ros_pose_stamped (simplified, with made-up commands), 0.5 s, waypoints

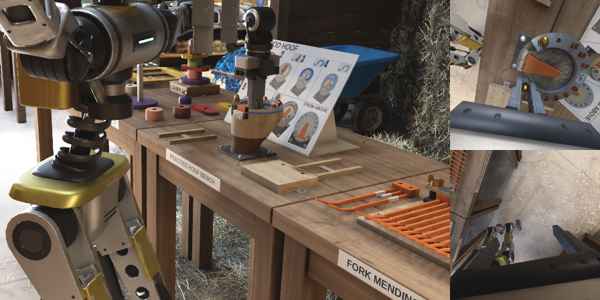R 352 -381 383, 0 0 -100, 0 -100 0, 110. L 268 362 146, 0 0 -100, 61 80 0, 14. Base. Camera 519 -1034 452, -22 93 -29, 97 24 4
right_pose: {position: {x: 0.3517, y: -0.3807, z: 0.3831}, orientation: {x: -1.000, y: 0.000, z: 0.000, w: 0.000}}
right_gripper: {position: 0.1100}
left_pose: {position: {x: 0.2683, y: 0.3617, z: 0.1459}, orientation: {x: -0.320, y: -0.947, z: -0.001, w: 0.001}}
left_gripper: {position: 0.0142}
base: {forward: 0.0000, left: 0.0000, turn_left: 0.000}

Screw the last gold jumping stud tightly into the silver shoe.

right_pose: {position: {x: 0.3516, y: -0.3808, z: 0.3831}, orientation: {x: -1.000, y: 0.000, z: 0.000, w: 0.001}}
left_pose: {position: {x: 0.2682, y: 0.3616, z: 0.1461}, orientation: {x: -0.784, y: -0.621, z: 0.000, w: 0.001}}
left_gripper: {position: 0.0000}
